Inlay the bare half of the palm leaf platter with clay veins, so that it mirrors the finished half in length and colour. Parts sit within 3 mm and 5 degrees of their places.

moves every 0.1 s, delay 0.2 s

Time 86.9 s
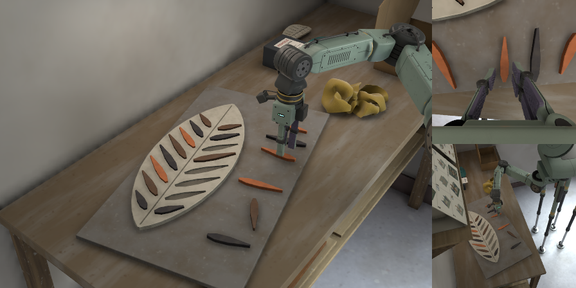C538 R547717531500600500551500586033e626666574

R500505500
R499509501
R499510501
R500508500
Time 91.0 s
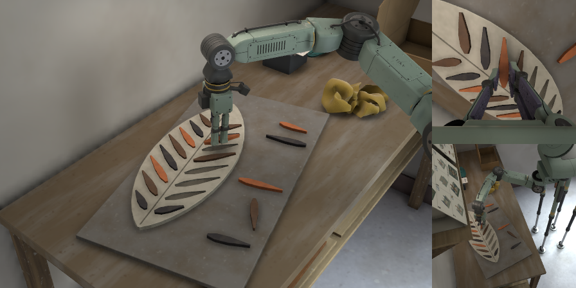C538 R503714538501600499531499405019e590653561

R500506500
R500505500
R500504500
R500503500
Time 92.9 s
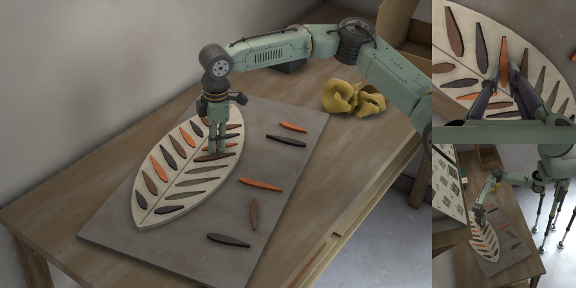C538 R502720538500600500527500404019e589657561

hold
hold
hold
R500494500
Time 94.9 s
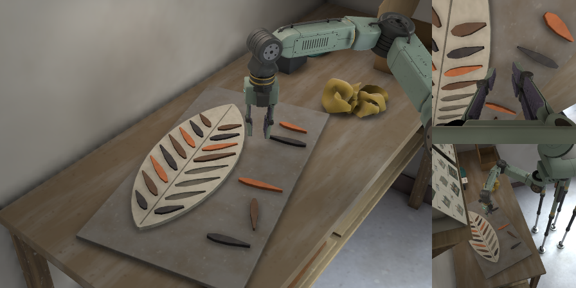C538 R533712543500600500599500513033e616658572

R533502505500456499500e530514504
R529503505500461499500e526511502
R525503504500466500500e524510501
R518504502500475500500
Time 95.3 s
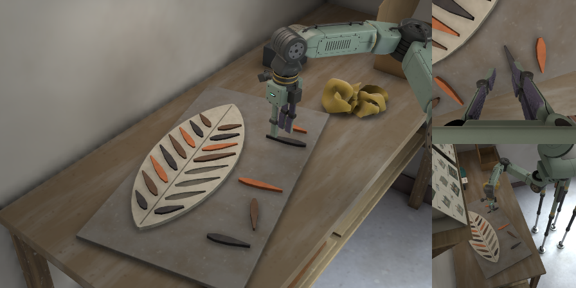C538 R547713546499600500569500572033e631663574

R512505502500483499500
R507506501500490499500
R503507501500495499500
R501507500
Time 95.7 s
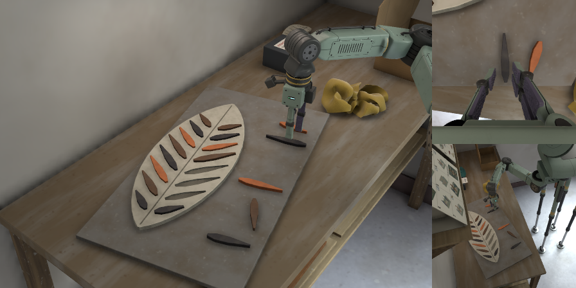C538 R554714547500600500541500591033e639667575

R500507500500500500500
R500505500
hold
hold
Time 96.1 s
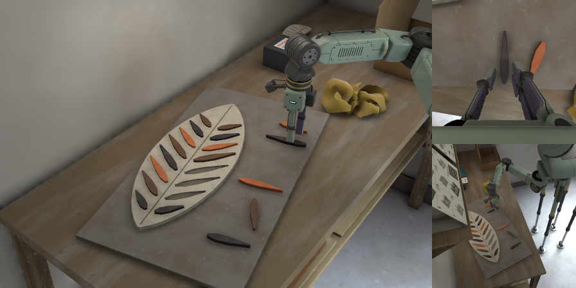C538 R555717547500600500539500592033e640669575

hold
R500504500
R499508501
R499510501
R500508500
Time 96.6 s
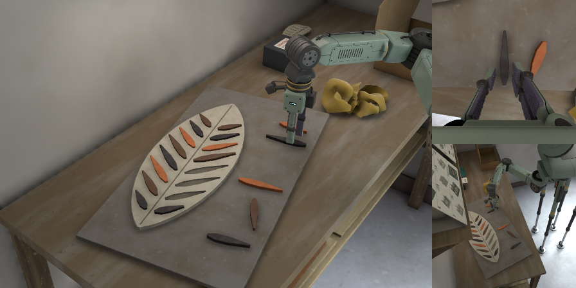C538 R555719547500600500539500592033e640670575

R501505500
R500503500
hold
hold
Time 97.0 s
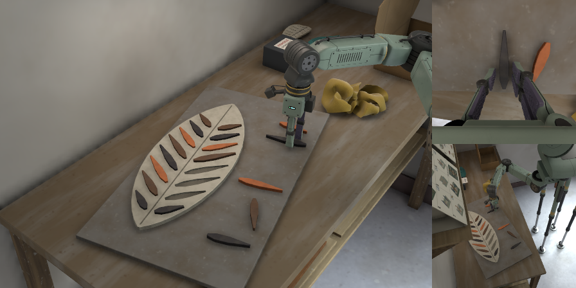C538 R555722547500600500539500592033e640672575

R500500500500500500495
hold
hold
hold
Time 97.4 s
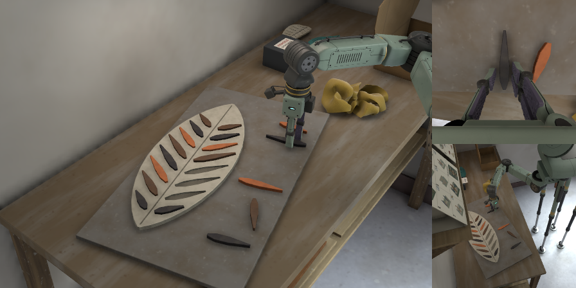C538 R555722547500600500539500592029e640672575

R500500500500500500486
hold
hold
hold
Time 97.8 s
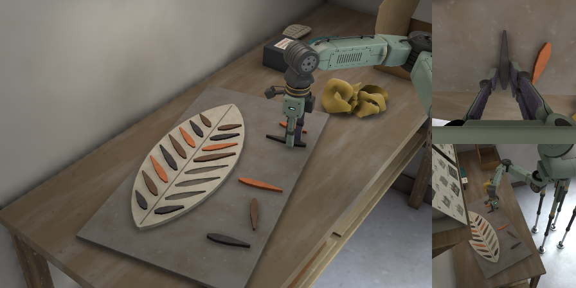C538 R555722547500600500539500592021e640672575

hold
hold
R500493500e502493500
R500487500
R500487500500501500500
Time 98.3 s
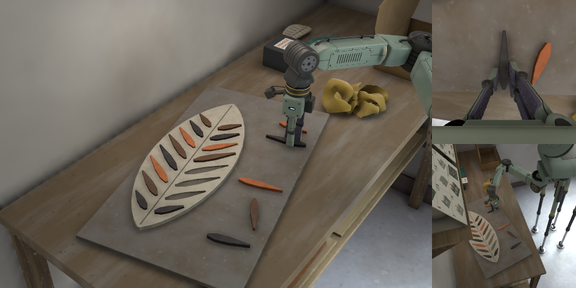C538 R555722547500600500539500592019e640672575

R498490499500503500500
R493492497500508500500
R488494494500513500500
R480494490500521500500e477488499
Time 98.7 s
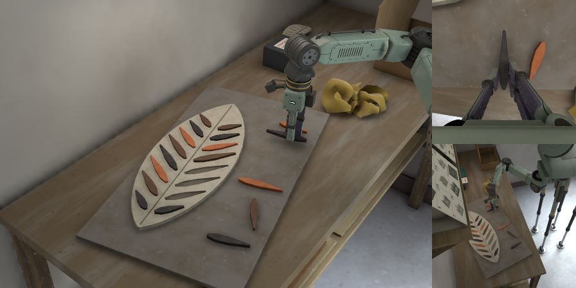C538 R554717547500600500541500591019e640669575

R474494487500529500500e471485498
R468495484500537500500e465487497
R463496481500542500500e460488495
R459496479500545501500e458485492
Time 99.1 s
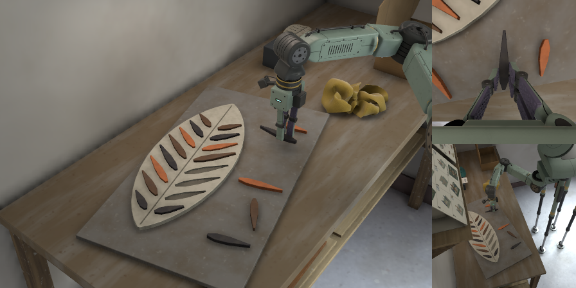C538 R546714543500600500567500574019e630664574

R459496479500546501500e458485489
R460497480500547501500e457487486
R459498480500547501500e458489484
R459499480500547501500e460489482
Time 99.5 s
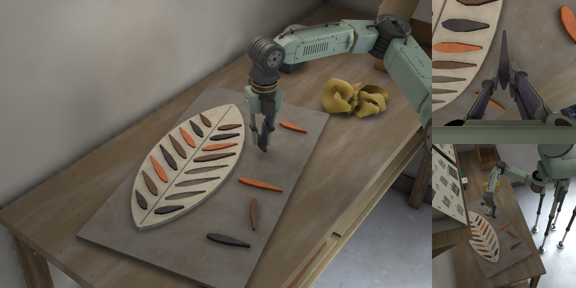C538 R529712534500600500598500518019e612658571

R459499479500547501500e460491480
R460500479500547500500e461493478
R462501481500544500500e464496478
R465502483501540501500e468496478
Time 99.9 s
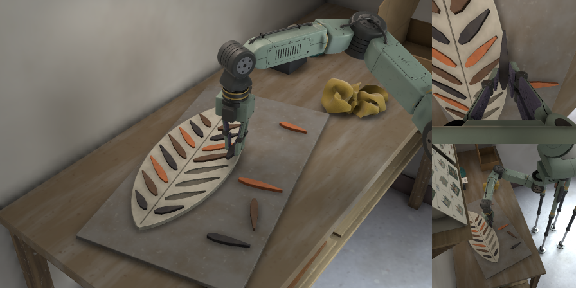C538 R511712525500600500586500450019e594654563

R471502485501534501500e475497481
R479503489500525501500e482500486
R485505493500518501500e488502491
R492507496500510501500e493502495
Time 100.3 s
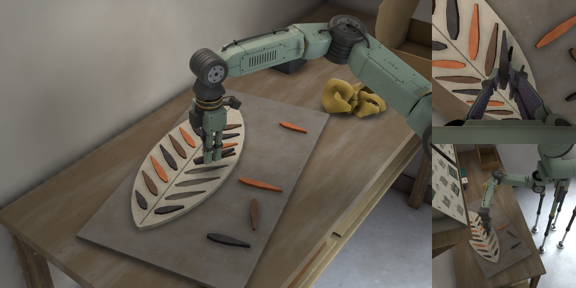C538 R497712517501600500544500410019e579652553

R496507498500504500500
R499507500500501500500
R500506500
R501505500
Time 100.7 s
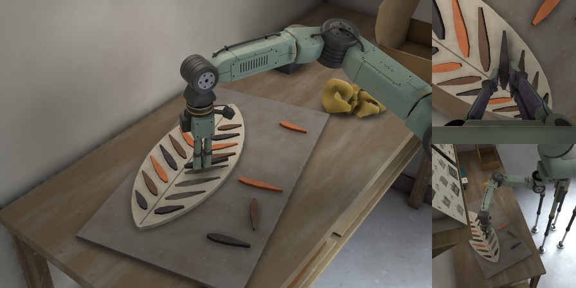C538 R492715515500600500527500404019e575653550

R501504500
R500502500
hold
hold
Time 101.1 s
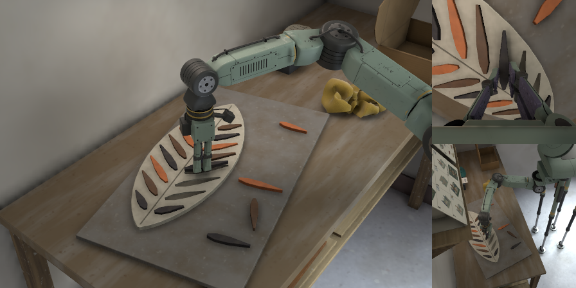C538 R492717515500600500527500404019e575654551

hold
R500501500
R500502500
R500503501
R499504501
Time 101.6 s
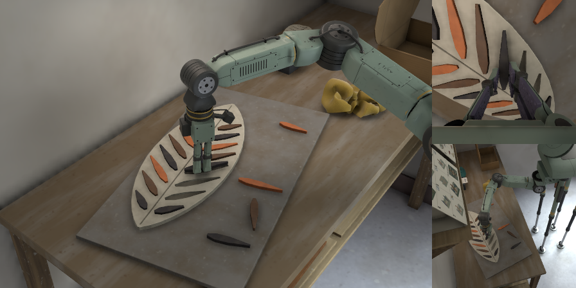C538 R492718515500600500527500404019e575654550

R499505500
R500505499
hold
hold
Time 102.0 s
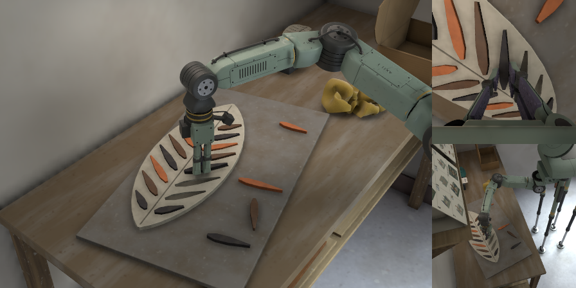C538 R492719515500600500527500404019e575655551

hold
R500500500500501500510
R500500500500501500508
R500500500500500500500
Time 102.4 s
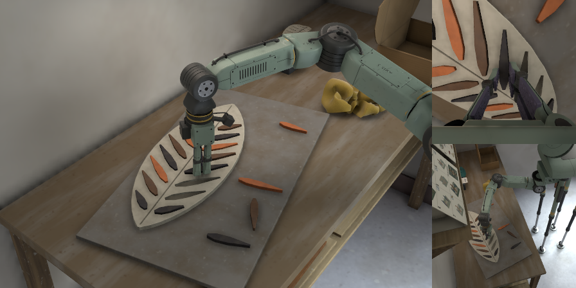C538 R492720515500600500527500404019e575656551

hold
R500500500
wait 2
R500494500
R500488500500500500505
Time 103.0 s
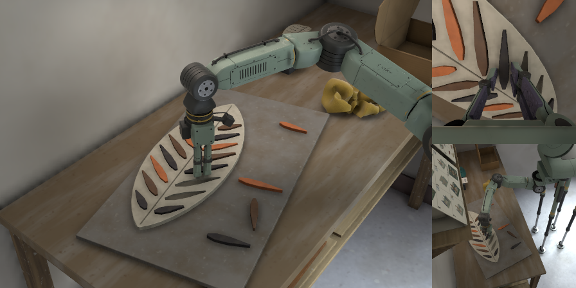C538 R492720515500600500527500404027e575656551

R502486499500501500500
R505488499500503500500
R514490496500508500500e511488505
R523492492500513500500e516485508
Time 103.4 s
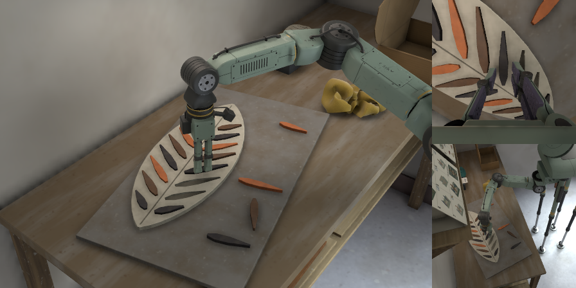C538 R493715515500600500526500403032e576654551

R534494488500519500500e522487512
R543496486500524500500e525498517
R548498484499527499500
R546500484499526499500
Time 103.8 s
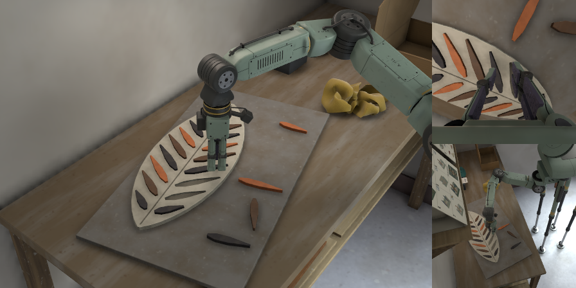C538 R504712511499600501502501400032e582649554

R539503487499522499500e521501512
R528505491500516499500e513511511
R517508494500510499500
R508510497499505499500
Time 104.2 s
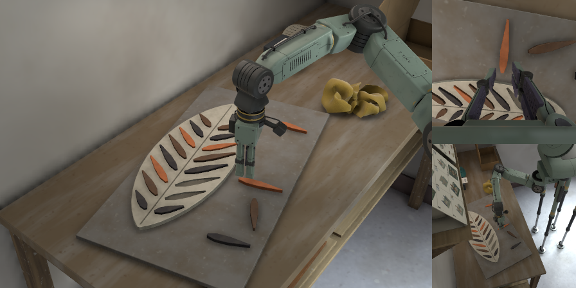C538 R523713505499600500468500405032e593648561

R503510499499502499500
R501509499
R500505499500500500500
hold
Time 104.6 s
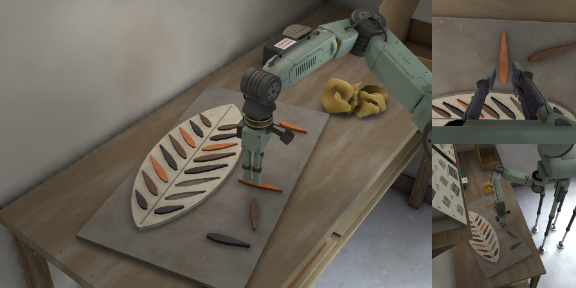C538 R526717504500600500461500408032e595651563

R500500501
hold
hold
hold
R501504500
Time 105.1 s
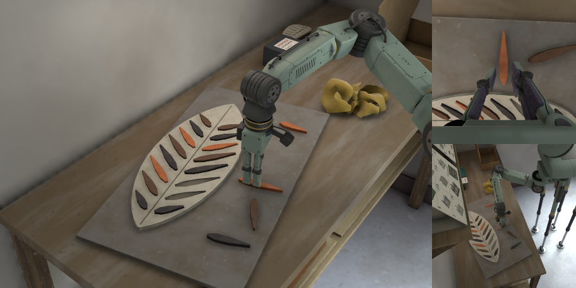C538 R526717504500600500461500408032e595652563

R501508501
R501510501
R500508500
R500506500
R500503500
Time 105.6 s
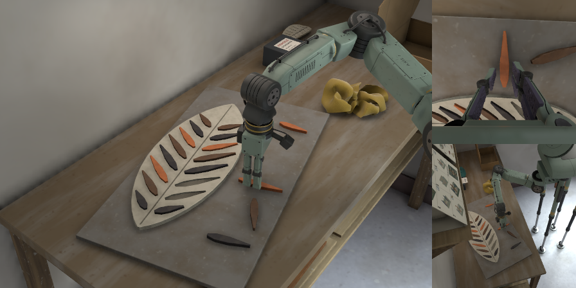C538 R526720504500600500461500408032e595654563

R500501500
R500500500500500500495
hold
hold
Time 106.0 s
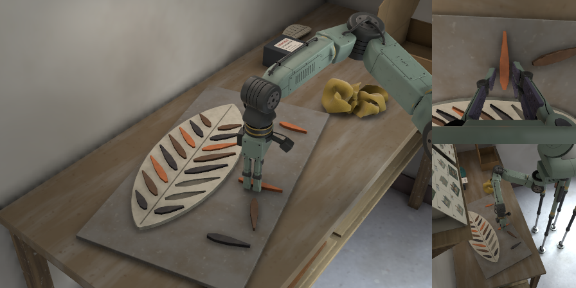C538 R526722504500600500461500408032e595654564

hold
R500500500500500500487
hold
hold
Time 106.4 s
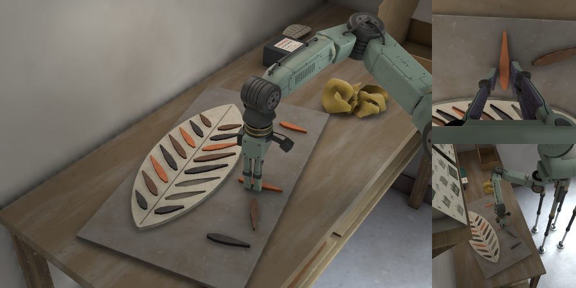C538 R526722504500600500461500408027e595654564

hold
hold
hold
R500493500
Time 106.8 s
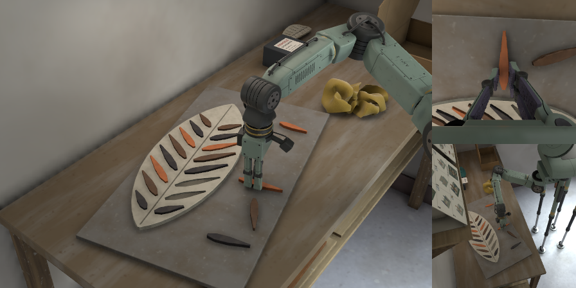C538 R526722504500600500461500408019e595654564

R499487500
R498485500500499500500
R494486499500497500500
R484489499500492500500e489495493
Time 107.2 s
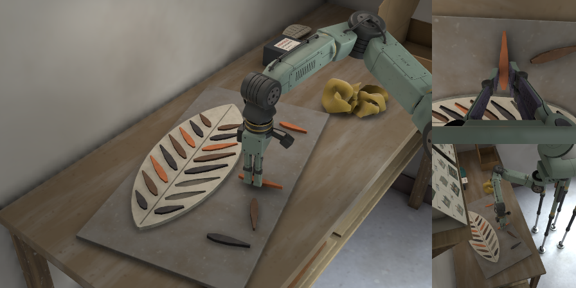C538 R526718504500600500461500408019e595653563

R473490500500487500500
R460492499501481500500
R450494499501476500500
R444496499500473500500e462508475
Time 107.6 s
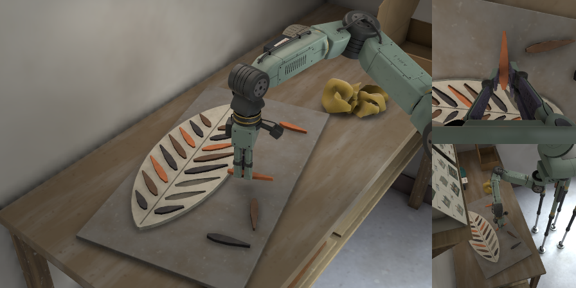C538 R518713504500600500475500403019e590652561

R447499499500474501500e465508474
R456501499501478502500e470508476
R467504499501483502500e478507481
R479508500500489501500e487508489
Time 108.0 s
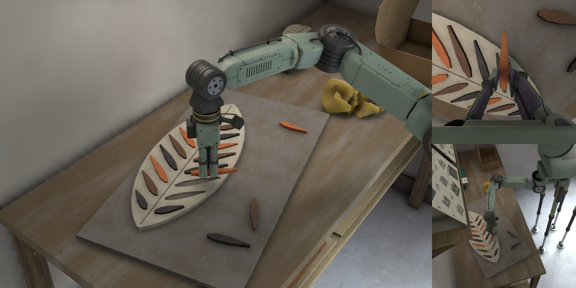C538 R495712503501600499513499401019e574656550

R490511501500495501500e494506496
R496510501
R499507500
R500505500
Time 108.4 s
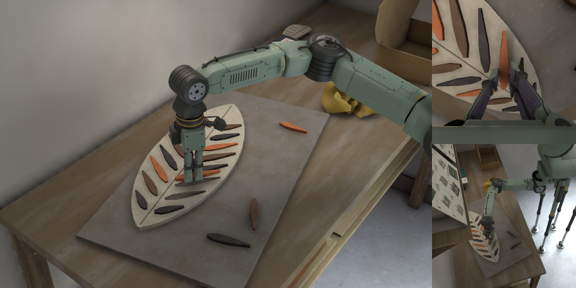C538 R487715503500600500527500404019e567659544

R500504500
R501503500
hold
R500500500
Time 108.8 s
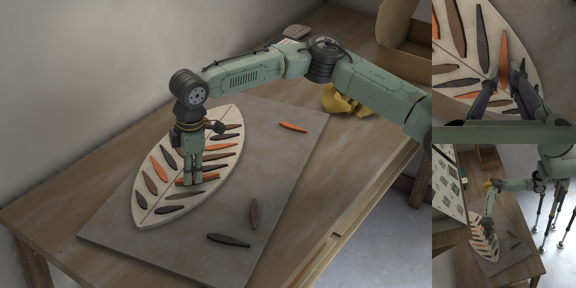C538 R487717503500600500527500404019e567660544

hold
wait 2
R500502500
R501504500
R501505500
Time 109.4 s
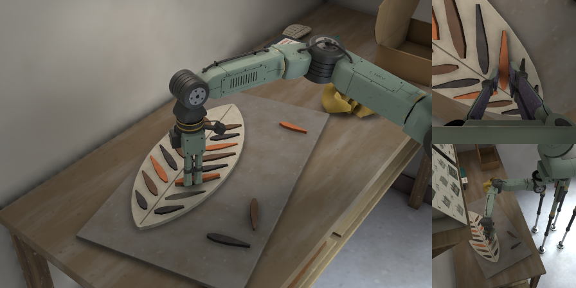C538 R487718503500600500527500404019e567660544

R500504501
R500504500
R500503500
hold
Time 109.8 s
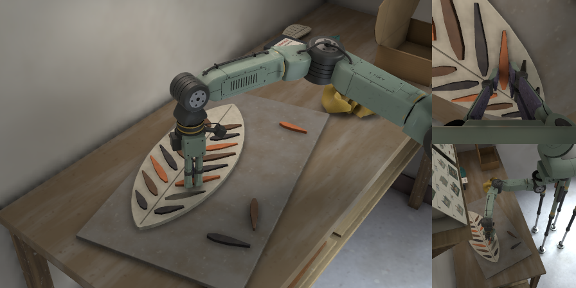C538 R487720503500600500527500404019e567661545

hold
R500501500500500500510
R500500500500500500508
hold
hold
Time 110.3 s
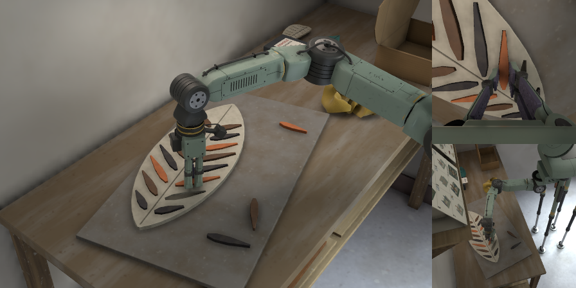C538 R487720503500600500527500404021e567662545

hold
hold
hold
hold
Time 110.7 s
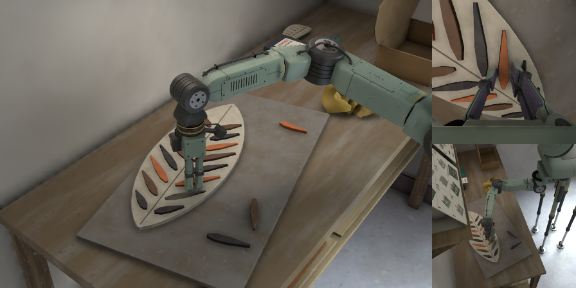C538 R487720503500600500527500404027e567662545

hold
R500494500
R500488500500501500505
R500487500
R502490499500503500500
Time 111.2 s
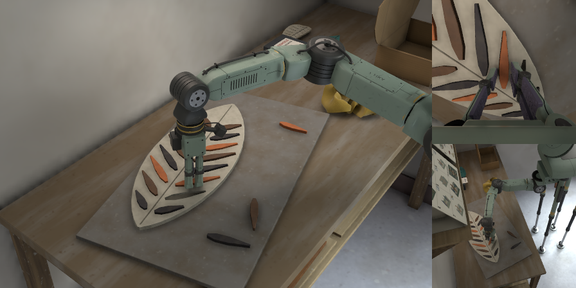C538 R487718503500600500527500404027e567661545

R505493496500508500500
R510494493500514500500e506490503
R516495490500523500500
R521495487500532500500
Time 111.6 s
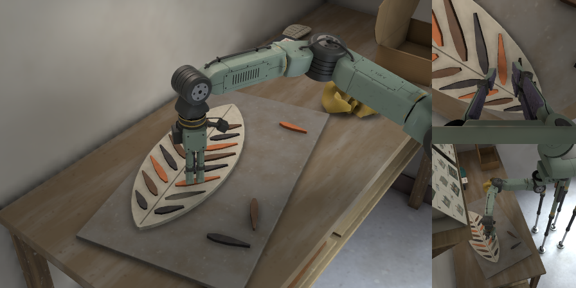C538 R489714502500600500518500402032e568659545

R527496484499540500500e512488508
R532497481499547499500e514483507
R533498480500549499500e513483505
R533499479500550499500e512483504
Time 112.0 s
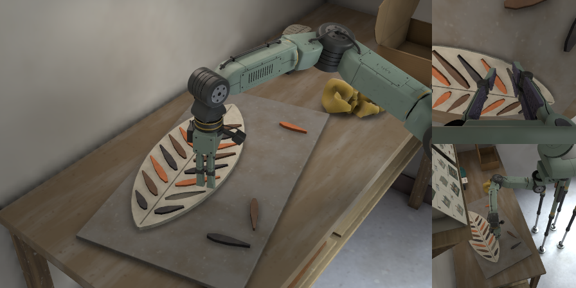C538 R499712496499600500467500406032e572654548

R533500479499550500500e510495507
R532500480499548500500e509499507
R529502483499543499500e506497503
R524503486500537499500e502504503
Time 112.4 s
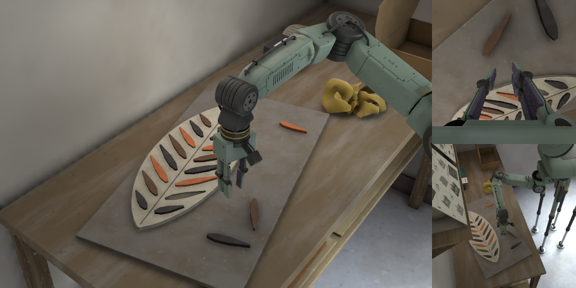C538 R514712487499600500412499453032e578648550

R519504489500528499500e500507503
R512505492500519499500
R506506495499511500500
R503508498499505500500
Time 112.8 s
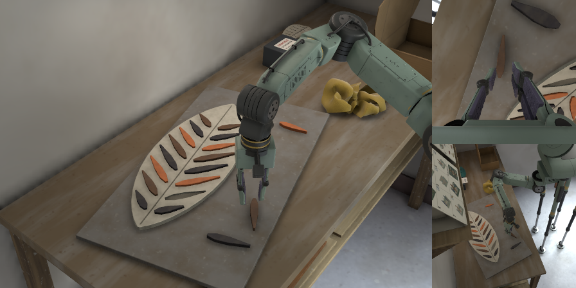C538 R523714482500600501400500500032e580649552

R501508500
R500508500
hold
hold
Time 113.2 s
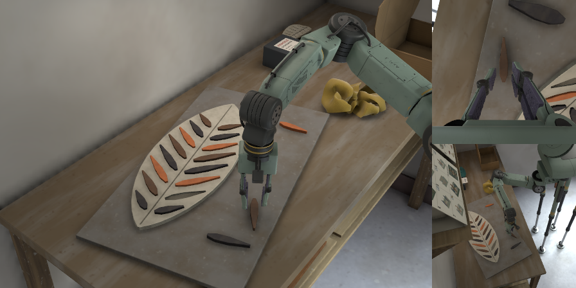C538 R524717481500600500400500508032e580650552

hold
R501504499
R501509499
R500510500
R500508501
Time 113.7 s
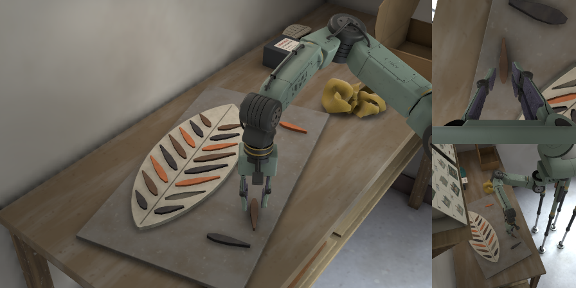C538 R524718481500600500400500507032e579651553

R500505500
R500503500
hold
hold
